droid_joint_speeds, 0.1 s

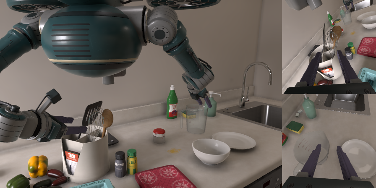R joints 34 33 -33 68 7 -57 -117, 510 -371 173, 60 -38 -71, -59 -80 -7, 45. L joints -56 21 -86 84 -126 -96 -90, -56 48 238, 93 -13 -34, -25 -90 -34, 47. Torso joints 817. Camera -609 -277 470, 95 21 -22, 22 -98 0

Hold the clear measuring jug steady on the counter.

[0.00, 0.00, 0.00, -0.01, 0.00, 0.01, 0.00, 0.44, 0.00, 0.00, 0.00, -0.01, 0.00, 0.00, 0.01, 0.41, 0.001]
